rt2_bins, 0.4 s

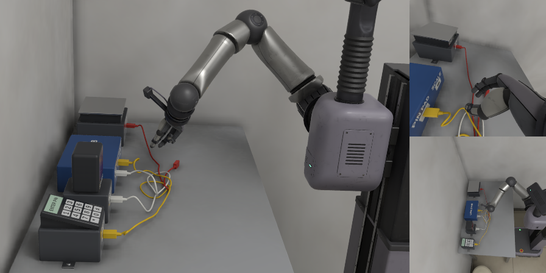R 497 -162 91, 53 -6 -84, -41 -89 -19, 23, tips 13 22 104, 20 57 105, 5 57 105, -8 34 55. Base. Camera 495 1254 649, -8 -93 -35, -100 6 6

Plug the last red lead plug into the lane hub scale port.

0 113 123 127 125 140 71 183 128 128 128 128 128 128 128 128 128 128 128 128 128 128 128
